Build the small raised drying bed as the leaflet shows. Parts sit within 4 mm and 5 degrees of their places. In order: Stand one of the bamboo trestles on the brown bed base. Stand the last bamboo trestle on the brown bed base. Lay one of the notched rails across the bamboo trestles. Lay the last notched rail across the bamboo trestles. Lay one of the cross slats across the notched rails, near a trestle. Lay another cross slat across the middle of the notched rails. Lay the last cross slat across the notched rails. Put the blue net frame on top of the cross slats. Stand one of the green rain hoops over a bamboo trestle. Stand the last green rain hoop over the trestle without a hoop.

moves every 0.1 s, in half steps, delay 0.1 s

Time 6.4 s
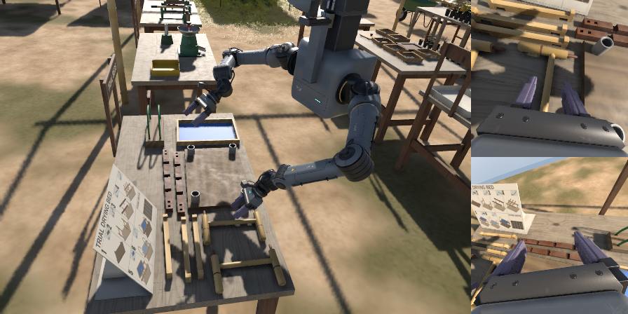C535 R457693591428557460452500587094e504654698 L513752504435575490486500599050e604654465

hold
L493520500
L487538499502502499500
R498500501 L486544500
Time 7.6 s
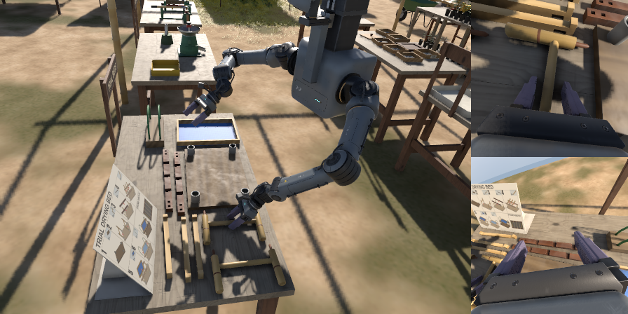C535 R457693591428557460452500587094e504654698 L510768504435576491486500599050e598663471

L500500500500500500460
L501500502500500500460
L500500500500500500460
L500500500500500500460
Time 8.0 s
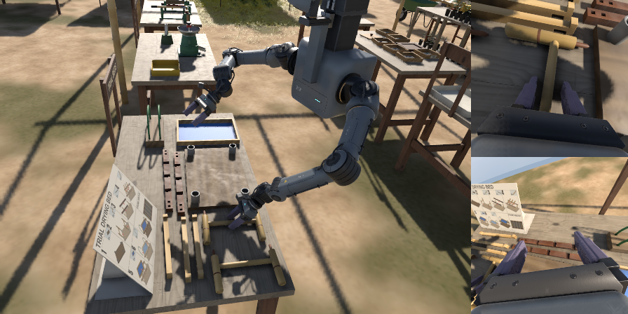C535 R457693591428557460452500587094e504654698 L510768504435576491486500599041e598663471

L500500500500500500466
hold
hold
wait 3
L500478500
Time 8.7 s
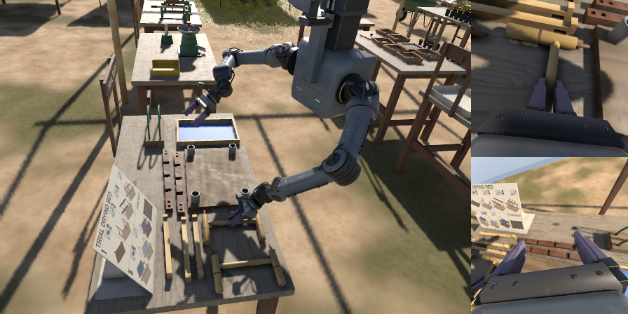C535 R457693591428557460452500587094e504654698 L510768504435576491486500599019e598663471

L500456500
L498432497e512458479
L498416497e515450477
L499404498e521446475
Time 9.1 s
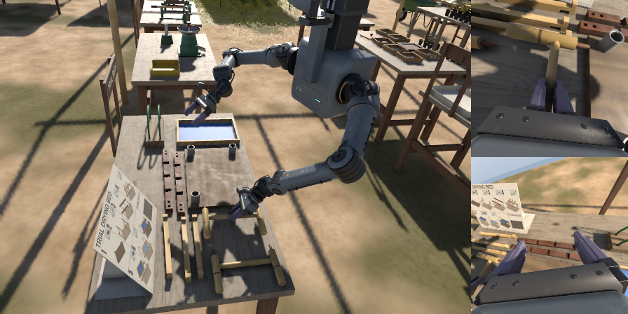C535 R457693591428557460451500587094e504654698 L510757504435576491486500599019e600658468

R500500500 L498398504503500500500
L492402523507500500500
L484418546514500500500
L473450576523500501500
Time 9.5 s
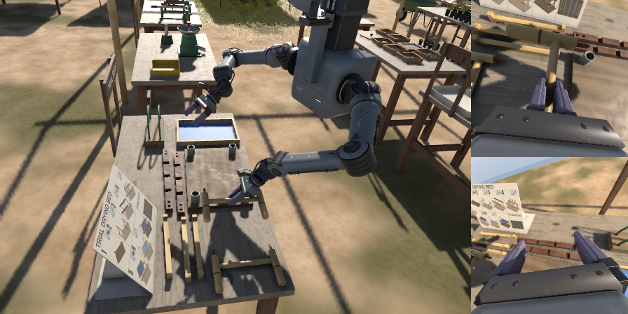C535 R457693591428557460452500587094e504654698 L509736507435576494486496599019e604647464

L468480599531500502500e460508516
L466496610536502502500
L465498609537502503500
L466500608537502503500
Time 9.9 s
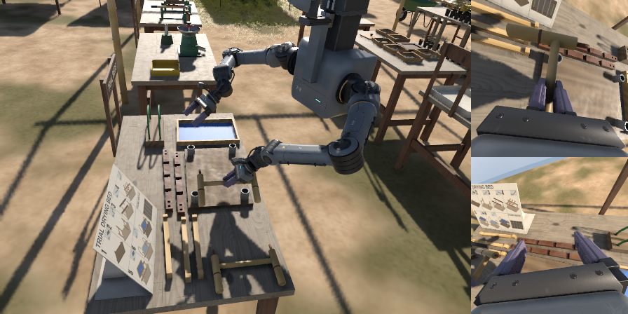C535 R457693591428557460452500588094e504654698 L502731529434574513487472595019e597648467

L468498609537502503500
L466498608536500502500e461538535
L466498608537500500500e461538538
L466496608538502502500e464542543
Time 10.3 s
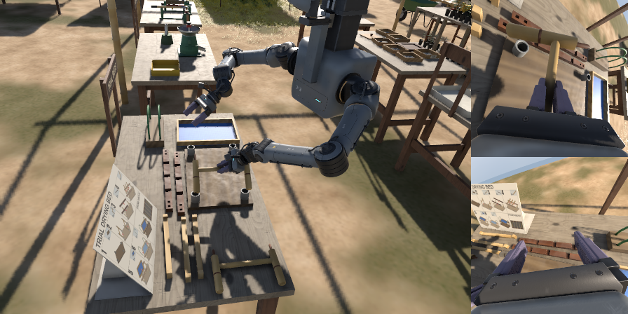C535 R457693591428557460452500588094e504654698 L494731553434567533488447584019e588657474

L468496607537502503500e467546546
L466496608537500503500e468550552
L466496608537500503500
L468494607537502503500
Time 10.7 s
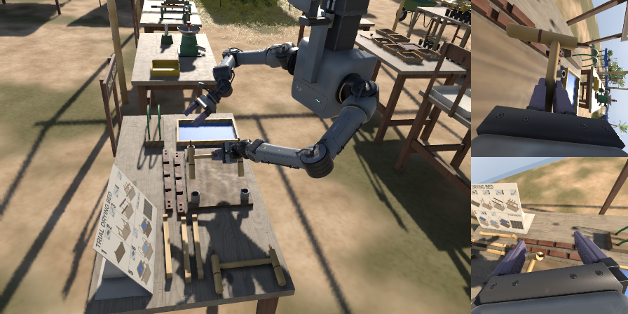C535 R457693591428557460452500588094e504654698 L487731577433554551490425565019e580667484

L470494605536500502500
L472492606535498504500
L478488607536498506500
L486484604536496506500
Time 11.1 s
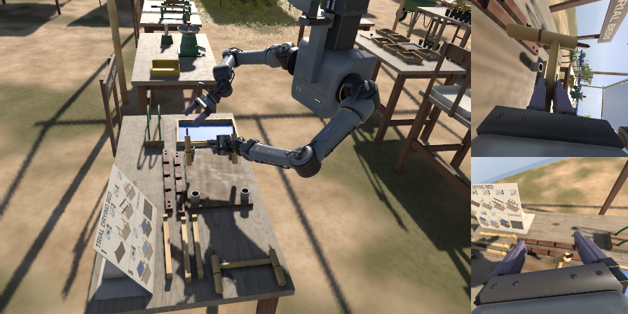C535 R457693591428557460452500588094e504654698 L480729601432536564492410542019e575679499

L492478599536494506500e497546578
L500474593535492507500
L508472587534490510500
L512480575531490509500
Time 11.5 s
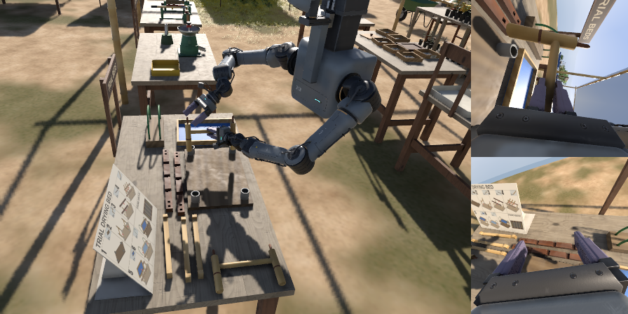C535 R457693591428557460452500588094e504654698 L479723625427511567496401512019e576692522

L510494562525492507500
L504516536515494504500
L502532513
L503524500
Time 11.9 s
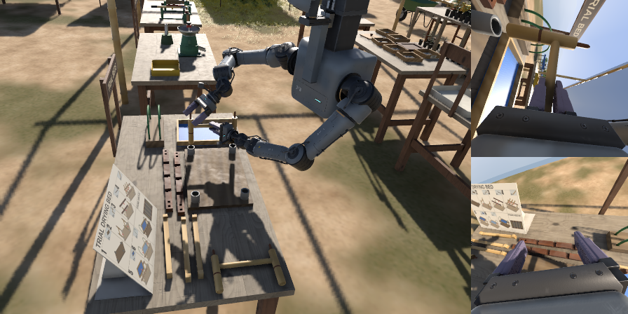C535 R457693591428557460452500587094e504654698 L481726634424500565499400499019e579698534

L502508499
hold
hold
L497510500
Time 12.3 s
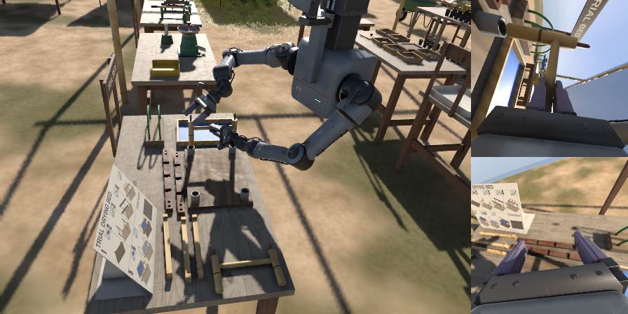C535 R457693591428557460452500587094e504654698 L481727634424500565499400500019e580699535

L496518498501500502500
L497518500
L498518501
L499518498
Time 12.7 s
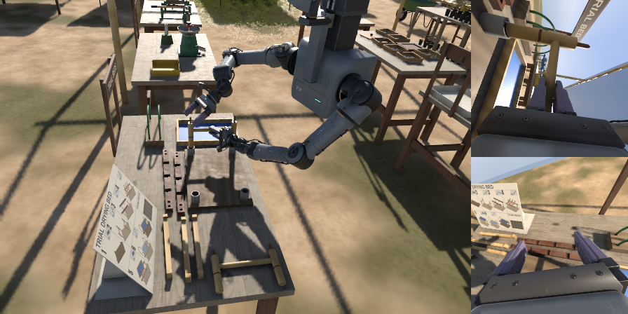C535 R457693591428557460452500587094e504654698 L480730634424500565500400499019e580699537

L500514500
L500510500
hold
hold
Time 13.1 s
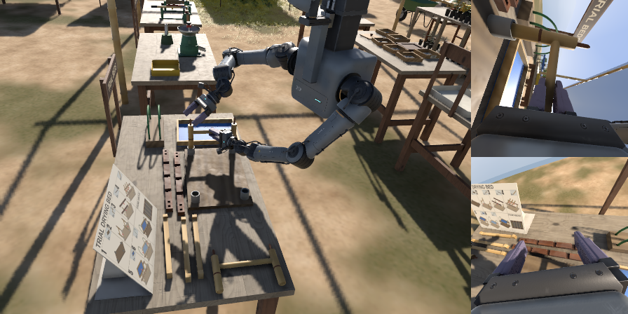C535 R457693591428557460452500587094e504654698 L480733634424500565500400499019e581700539

hold
L500514500
L500530500
L500534500
L500530500500500500523
